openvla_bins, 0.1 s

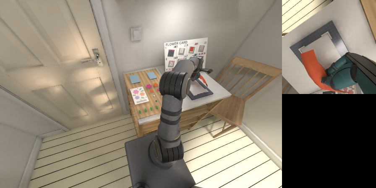R 425 -132 694, 80 -18 57, -32 67 67, 0, tips 13 35 104, 18 42 105, 4 43 105. Base. Head -18 50. Camera 579, 0 -64 -77

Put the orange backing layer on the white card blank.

128 128 128 128 128 128 0 128 128 128 128 128 128 128 128 128 128 128 128 128 128
